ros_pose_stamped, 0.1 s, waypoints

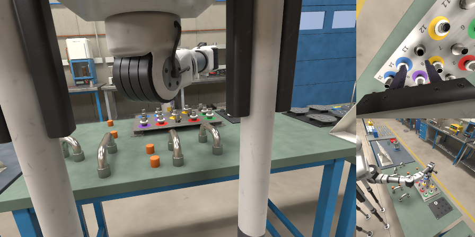R 882 -93 101, 0 0 -100, -55 -83 0, 48. Base. Camera -145 8 313, 95 -14 -29, -17 -98 -6
pose: {position: {x: 0.8818, y: -0.0934, z: 0.1006}, orientation: {x: -0.957, y: 0.289, z: -0.001, w: 0.002}}
gripper: {position: 0.0475}
base: {forward: 0.0000, left: 0.0000, turn_left: 0.000}

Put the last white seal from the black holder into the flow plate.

pose: {position: {x: 0.8665, y: -0.1503, z: 0.1006}, orientation: {x: -0.963, y: 0.270, z: -0.002, w: 0.002}}
